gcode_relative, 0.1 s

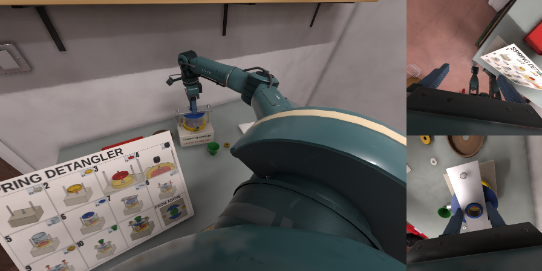R 508 -521 170, -4 -3 -100, 79 -61 -2, 51. L 464 230 390, 0 0 -100, 0 -100 0, 110. Base. Head -51 41. Camera 82 -66 551, 47 -58 -66, -78 -63 0

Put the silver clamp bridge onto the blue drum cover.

T1 G91 G1 X0.2 Y0.0 Z-2.2 A0.0 B0.0 C0.0 S46.0
